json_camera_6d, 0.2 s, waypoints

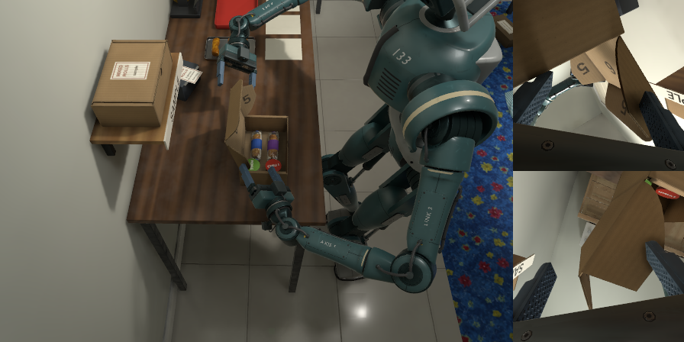R -61 -254 1234, -4 95 -30, 84 19 50, 96. L 5 -2 1144, -38 -75 54, -77 -6 -63, 93. Base. Camera 1078, -2 -54 -84
{"right": {"position": [-0.061, -0.254, 1.234], "rotation": [-0.538, 0.237, 0.809, 0.842, 0.193, 0.504], "gripper": 0.096}, "left": {"position": [0.005, -0.002, 1.144], "rotation": [-0.507, 0.661, 0.554, -0.773, -0.064, -0.631], "gripper": 0.093}, "base": [0.000, 0.000, 0.000]}

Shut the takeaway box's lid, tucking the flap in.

{"right": {"position": [-0.054, -0.241, 1.224], "rotation": [-0.554, 0.236, 0.798, 0.832, 0.194, 0.520], "gripper": 0.086}, "left": {"position": [0.007, -0.004, 1.156], "rotation": [-0.613, 0.604, 0.509, -0.751, -0.244, -0.614], "gripper": 0.087}, "base": [0.000, 0.000, 0.000]}
